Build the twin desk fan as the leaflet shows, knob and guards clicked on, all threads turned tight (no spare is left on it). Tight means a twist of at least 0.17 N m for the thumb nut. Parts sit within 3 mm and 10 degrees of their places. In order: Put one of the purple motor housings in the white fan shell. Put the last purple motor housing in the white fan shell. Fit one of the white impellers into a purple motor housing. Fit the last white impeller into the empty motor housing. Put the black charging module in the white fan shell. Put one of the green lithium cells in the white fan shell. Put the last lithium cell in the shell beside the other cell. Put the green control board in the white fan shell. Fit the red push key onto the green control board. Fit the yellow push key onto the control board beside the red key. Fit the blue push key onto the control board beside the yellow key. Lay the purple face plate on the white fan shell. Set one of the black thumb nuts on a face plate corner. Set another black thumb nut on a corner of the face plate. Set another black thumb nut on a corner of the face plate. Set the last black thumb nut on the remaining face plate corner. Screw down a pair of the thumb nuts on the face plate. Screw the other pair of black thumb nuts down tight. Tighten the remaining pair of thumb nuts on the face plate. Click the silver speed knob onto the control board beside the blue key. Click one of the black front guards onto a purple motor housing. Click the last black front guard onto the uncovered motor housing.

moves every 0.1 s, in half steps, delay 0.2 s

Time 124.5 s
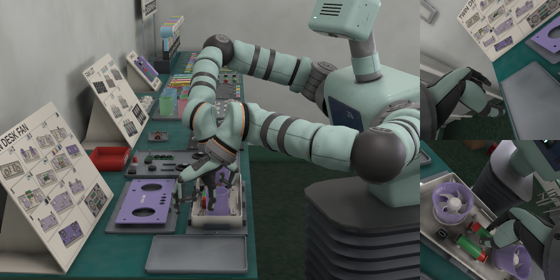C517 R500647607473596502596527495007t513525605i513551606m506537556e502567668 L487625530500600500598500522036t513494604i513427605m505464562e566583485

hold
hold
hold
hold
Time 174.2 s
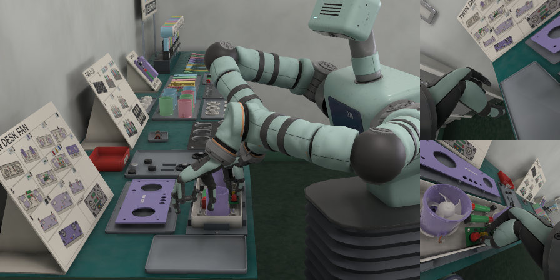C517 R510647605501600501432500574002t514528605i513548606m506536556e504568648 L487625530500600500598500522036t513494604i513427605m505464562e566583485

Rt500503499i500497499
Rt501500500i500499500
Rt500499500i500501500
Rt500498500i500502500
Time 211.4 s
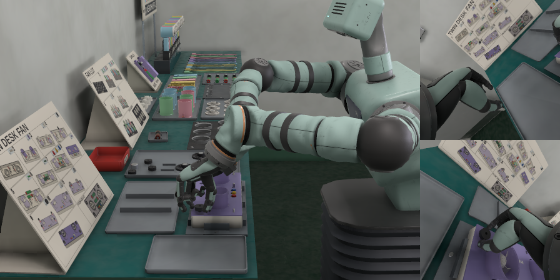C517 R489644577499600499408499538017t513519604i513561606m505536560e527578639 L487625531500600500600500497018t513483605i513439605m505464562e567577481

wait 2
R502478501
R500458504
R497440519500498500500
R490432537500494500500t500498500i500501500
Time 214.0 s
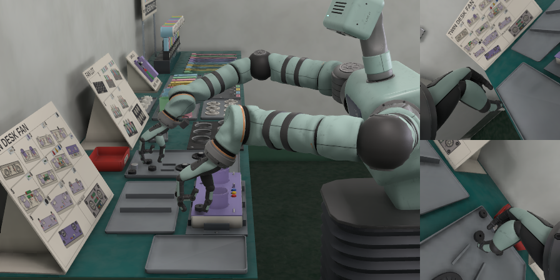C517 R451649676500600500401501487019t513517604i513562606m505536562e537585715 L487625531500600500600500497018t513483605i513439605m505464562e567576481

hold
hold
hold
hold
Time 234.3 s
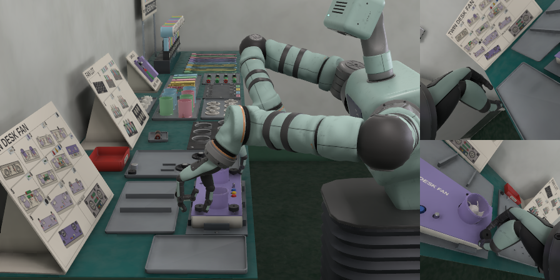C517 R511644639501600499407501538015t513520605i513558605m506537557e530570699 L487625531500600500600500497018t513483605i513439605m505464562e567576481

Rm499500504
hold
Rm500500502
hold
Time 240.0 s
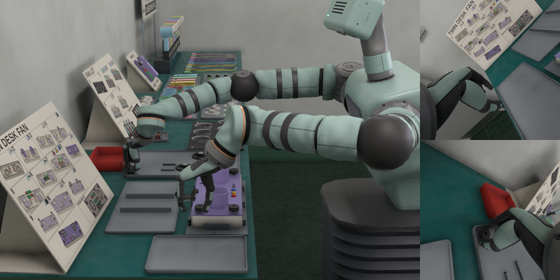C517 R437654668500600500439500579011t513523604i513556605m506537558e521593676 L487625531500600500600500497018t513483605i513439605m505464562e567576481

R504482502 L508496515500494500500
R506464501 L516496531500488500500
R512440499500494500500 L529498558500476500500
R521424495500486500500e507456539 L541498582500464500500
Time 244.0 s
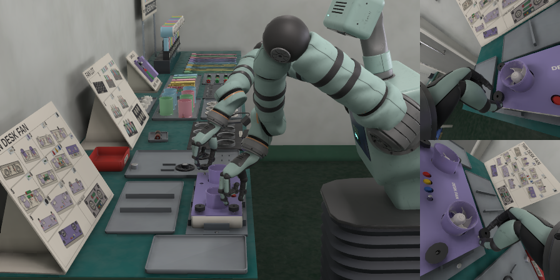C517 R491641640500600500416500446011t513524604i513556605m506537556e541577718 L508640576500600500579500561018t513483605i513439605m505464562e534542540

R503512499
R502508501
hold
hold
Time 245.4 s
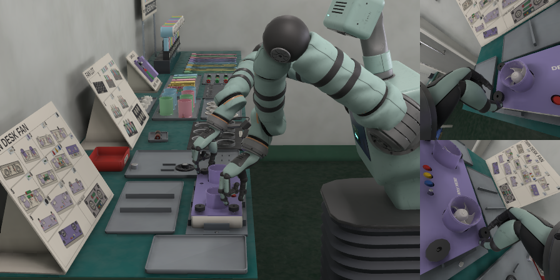C517 R491644641500600501416501446014t513522604i513559605m506537556e540579718 L508640576500600500579500561018t513483605i513439605m505464562e534542540

Rt500497500i500501500m500500503
Rm500500505
hold
Rm500500503
hold
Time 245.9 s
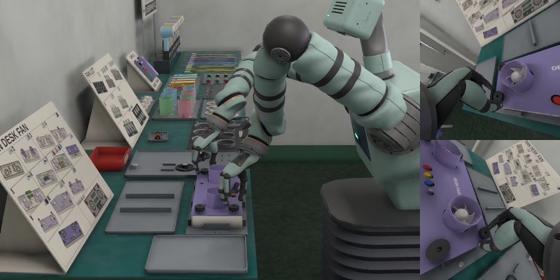C517 R491644641500600501416501446017t513519604i513560605m506537560e540579718 L508640576500600500579500561018t513483605i513439605m505464562e534542540

hold
R503498495t500502500i500497500 L503506499t500498500i500499501e503490524
R504498493497500501500t501507499i501493499m500500499 L503514499t500494499i500503500m500500499e510478555
Rt500502500i500498500m499500501 L504516502t500498499i500501500m500499500e518470579
Rt500499500i500501500 L503512499t500497500i500503500m500499500e524470584
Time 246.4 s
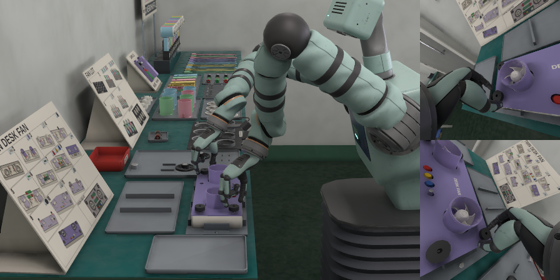C517 R491644640500600501416501446016t513520604i513559605m506537561e540579718 L508641576500600500579500561018t513482605i513439605m505464562e534541543

Ri499502500m500500501 Lt500495499i500506499m500500499e517484554
Lt499500500i500501500m500501500
Lt500502500m500500501
Lt500503500m500500501
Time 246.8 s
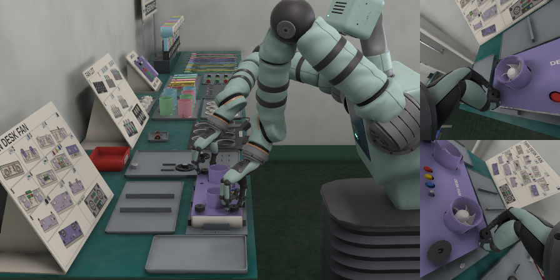C517 R491644640500600500416500446015t513520604i513559605m505537562e540579718 L509644576500600500579500561011t513477604i513443605m505463561e539535558

hold
hold
hold
R513496484 L511498488e523484543
R522494471 L513496484e528480550
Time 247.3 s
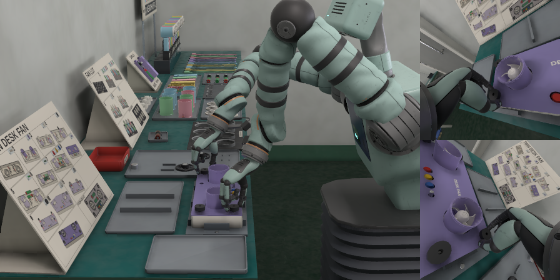C517 R491644640500600500416500446015t513520604i513559605m505537562e540579718 L509644576500600500579500561015t513480604i513442605m505463562e539535558

R517494480 L509494491e512492520
hold
hold
hold
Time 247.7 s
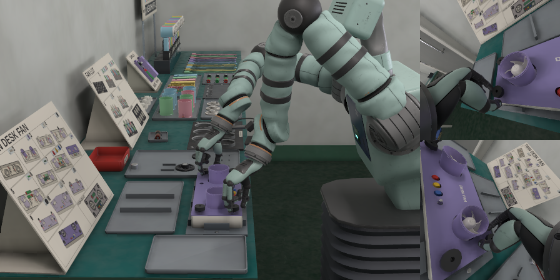C517 R494644636500600500416500446015t513520604i513559605m506537562e539579716 L510644574500600500579500561015t513480604i513442605m505463562e543532564

R503490499 L503490499
R503482499 L503484499e499496479
R504478497 L503480499e497496471
R501480498 L501480498e498496472
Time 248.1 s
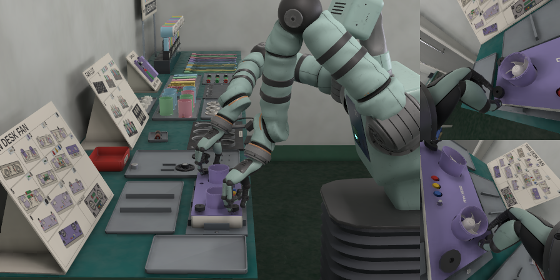C517 R493642636500600500416500446015t513520604i513559605m505537562e539578716 L510642574500600500579500561015t513480604i513442605m505463562e544531563

R495486506502498501500 L499486502e495500479
R491494513 L497494505e489508486
R489496517 L494496508e488510487
R492500516 L494500508e486514488
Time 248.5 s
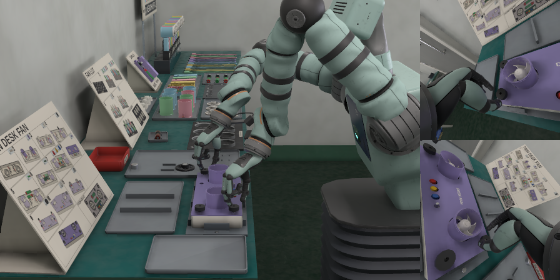C517 R493640637500600500416500446015t513520604i513559605m505537562e540577716 L510640574500600500579500561015t513480604i513442605m505463562e544530559

R495504509 L498506504e480518490
R499512502 L501514498e478520491
R501514498 L503516499e477522493
R504514497 L503512499e480520490
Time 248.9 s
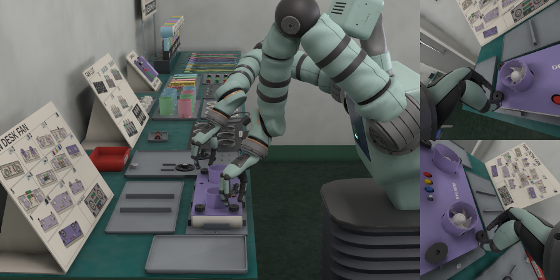C517 R491641640500600500416500445015t513520604i513559605m506537562e541577718 L508641576500600500579500561015t513480604i513442605m505463562e541532556

R503506499 L501504498
R503500499
R503496499500500500500 L503498499
hold
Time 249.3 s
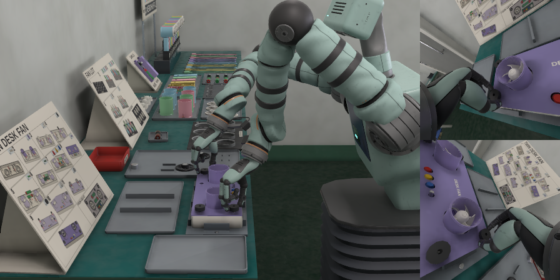C517 R491644640500600500416500445015t513520604i513559605m506537562e540579718 L508644576500600500579500561015t513480604i513442605m505463562e538536555

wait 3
R513498484 L514498485e529476558
R523498473 L523496473499502497500e537470555
R530498490 L517492480
R527498509
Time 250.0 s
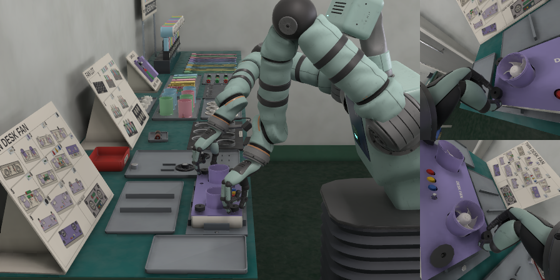C517 R493644637500600500416500445015t513520604i513559605m506537562e539579716 L511644573501600500579500561015t513480604i513442605m505463562e543532562

R515498510
hold
hold
R502496501i500498500
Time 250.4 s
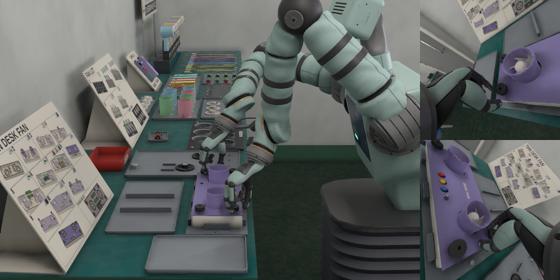C517 R496644639500600500416500445016t513520604i512560605m505537562e541579719 L511644572501600500579499561015t513480604i513442605m505463562e543531562

L503496499
R502490501 L503490499e498500490
R503482499 L502482501e499496479
R503478499i500497499 L502478501e501496476
R502480501 L503480499e500498478
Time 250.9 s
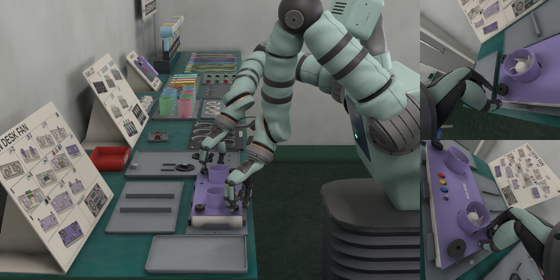C517 R496643639500600500416500445016t513520604i513560606m505537562e541579719 L511642572501600500579499561015t513480604i513442605m505463562e544531561

R492486503i500499500 L497488505e495504484
R479492505500502500500i500501500 L492496512501498503500e488512494
R475498505 L490500515e484516496
R478498504i500501500 L492502516e484516496
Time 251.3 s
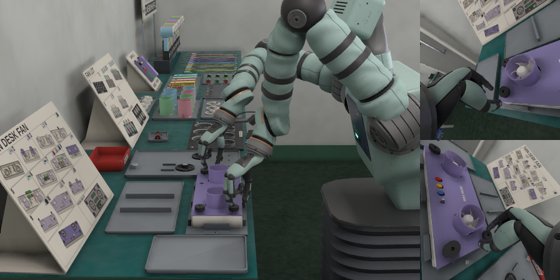C517 R494640640500600500416500446015t513520604i513558605m506537562e542577719 L510640573501600500579500561015t513480604i513442605m505463562e543530556

R487504503 L495506509e482518495
R498510499 L499512502e480518494
R504514497 L502514496e484516505
R504514497 L504514497e492510516
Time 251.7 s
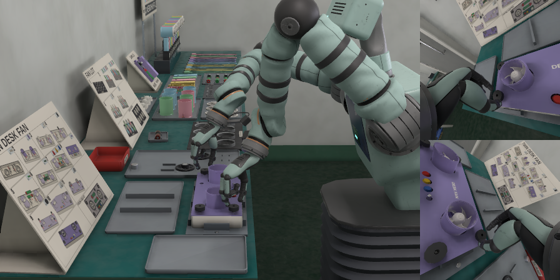C517 R490641641500600500416500446015t513520604i513558605m506537562e541577718 L509641576500600500579500562015t513480604i513442605m505463562e541533556

R503508499498500499500 L503508499
hold
hold
hold
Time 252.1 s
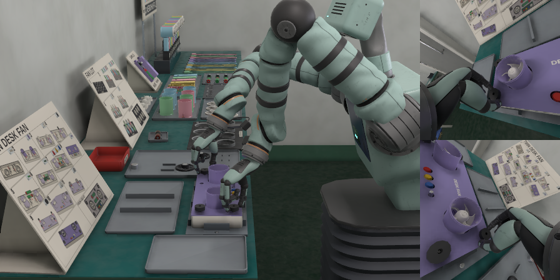C517 R491644640501600499416500446015t513520604i513559605m506537562e540579718 L509644576500600500579500561015t513480604i513442605m505463562e539535558

hold
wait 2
L511496488e523482543
L512496486e529480553
Le512492524
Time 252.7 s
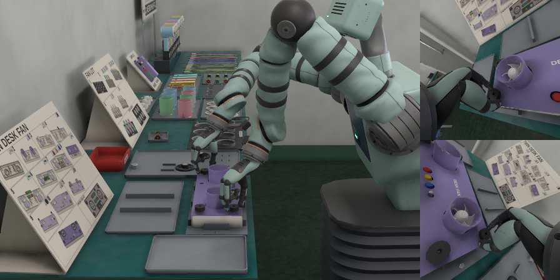C517 R490644640501600499416500446015t513520604i513559605m506537562e540579718 L509644575500600500579500562015t513480604i513442605m505463562e542533562

L504498497
hold
hold
L503490499e497500487
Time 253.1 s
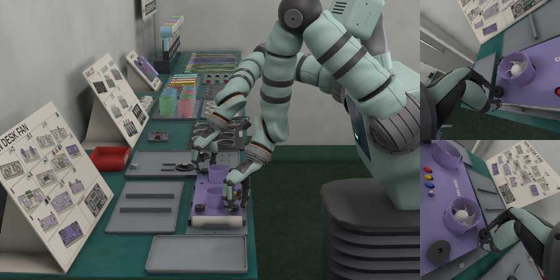C517 R491644640501600499416500446016t513520604i513559605m506537562e540579718 L510644574500600500579500562015t513480604i513442605m505463562e544532565

L503484499e498498479
L501480498e499496475
L501480498e499496475
L499486502e496500478
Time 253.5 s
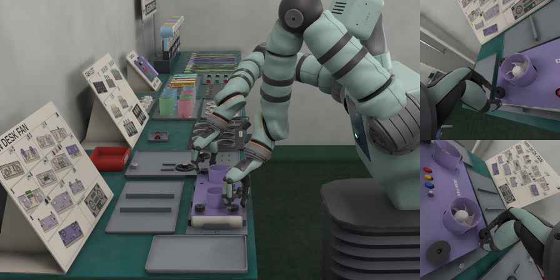C517 R491644640501600499416500446016t513520604i513559605m506537562e540579718 L510642574500600500579500562015t513480604i513442605m505463562e544531563

L497494505e490508484
L495498506e487512486
L495500506e484512487
L499506502e480516490
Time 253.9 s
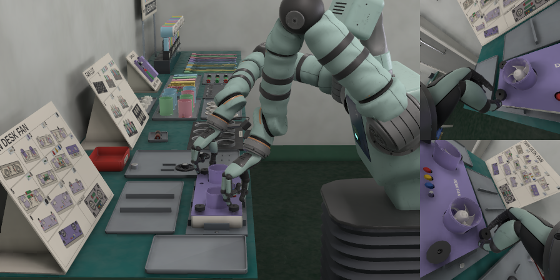C517 R491644640501600499416500446016t513520604i513559605m506537562e540579718 L509640575500600500579500561015t513480604i513442605m505463562e543531558

L503514499e477520493
L503516499e479520496
L501512498
L501506498
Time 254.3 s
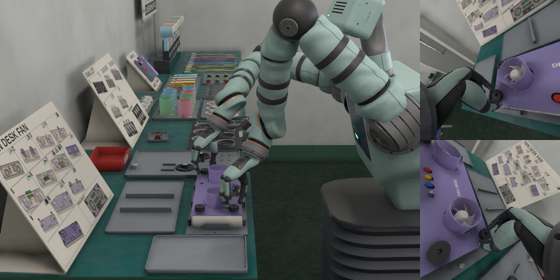C517 R491644640501600499416500446016t513520604i513559605m506537562e540579718 L509643576500600500579500562015t513480604i513442605m505463562e539534556

hold
hold
hold
hold
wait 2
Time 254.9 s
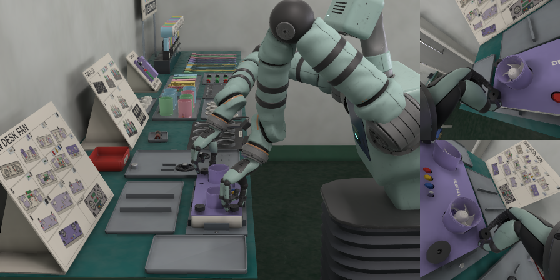C517 R491644640501600499416500446016t513520604i513559605m506537562e540579718 L509644576500600500579500561015t513480604i513442605m505463562e539535557

L513498488e526480547
L514496485e532476557
L508494493500500500500e515490523
Le500500504
hold
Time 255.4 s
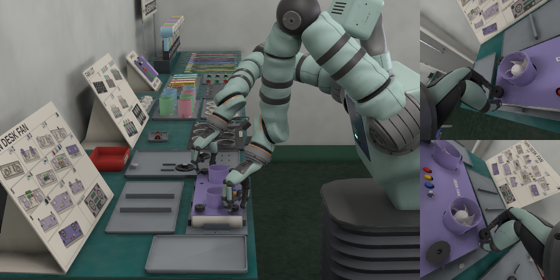C517 R491644640501600499416500446016t513520604i513559605m506537562e540579718 L510644574500600500579500561015t513480604i513442605m505463562e543532563

hold
R503498499 L503490499e497500487
L503482499e498496477
L503480499e500496473
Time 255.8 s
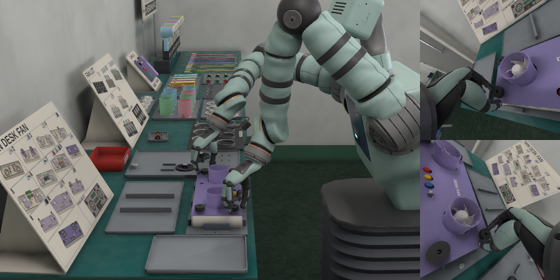C517 R491644640501600499416500446016t513520604i513559605m506537562e540579718 L510644574501600500579500562015t513480604i513442605m505463562e543532564

L503480499e501496476
L499486502e497502480
L495494504e489508486
L495500506e485512490
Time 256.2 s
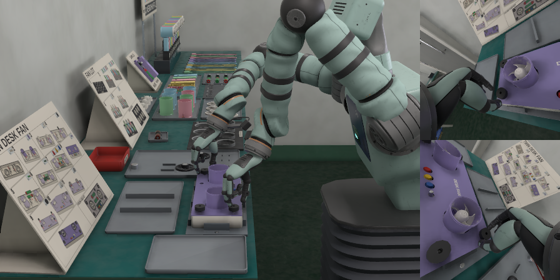C517 R491644640501600499416500446016t513520604i513559605m506537562e540579718 L510640574500600500579500562015t513480604i513442605m505463562e544530558

L495500506e485512490
L498508504e480518490
L502514501e478522491
L503516499e478522491
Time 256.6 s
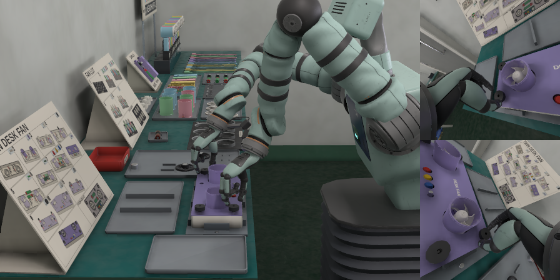C517 R491644640501600499416500446016t513520604i513559605m506537562e540579718 L509640575501600500579500562015t513480604i513442605m505463562e542531557

L501512498e480520490
L503506499
hold
hold
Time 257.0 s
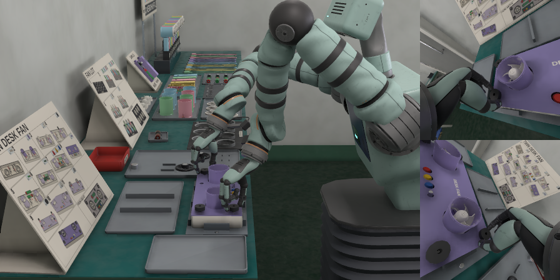C517 R491644640501600499416500446016t513520604i513559605m506537562e540579718 L508644575501600500579500562015t513480604i513442605m505463562e538535555

hold
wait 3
L511498488e529476558
L514496482e537470568
L509492491e517488529
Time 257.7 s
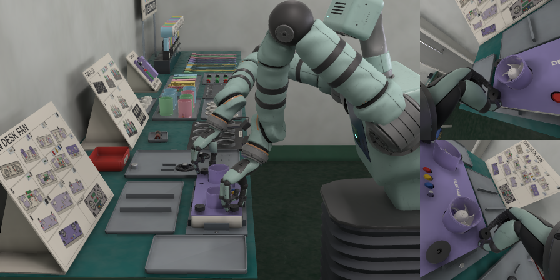C517 R491644640501600499416500446016t513520604i513559605m506537562e540579718 L509644575501600500579499562015t513480604i513442605m505463562e541533560

L505496496
hold
hold
L503490499e497500489
